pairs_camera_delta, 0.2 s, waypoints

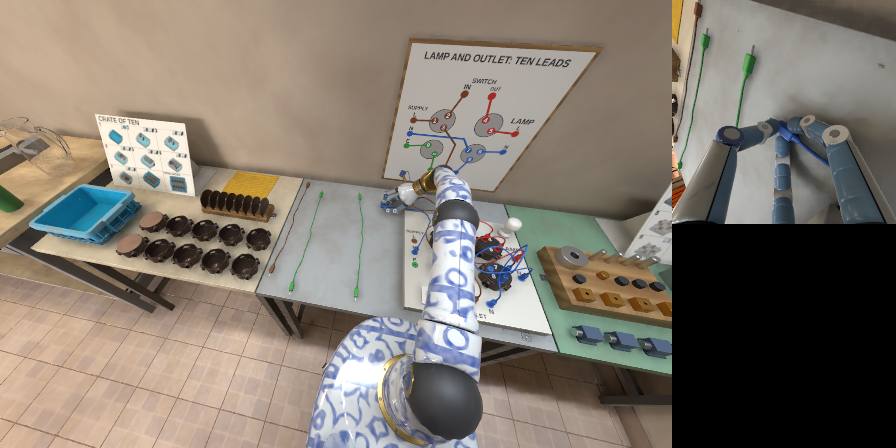R 213 -81 957, -64 36 68, 74 54 40, 12, tips 0 -14 147, 14 5 146, -13 5 147. Base. Head 12 52. Camera 716, 0 -62 -78

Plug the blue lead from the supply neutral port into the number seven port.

position x=+0 y=+2 z=+3 rotation rx=-0.1 ry=+0.1 rz=+0.0 grip=-9 thumb thumb_x=+0 thumb_y=+5 thumb_z=-3 index index_x=-8 index_y=-2 index_z=-4 middle middle_x=+8 middle_y=-2 middle_z=-4 | base forward=+0 left=+0 turn_left=+0.0
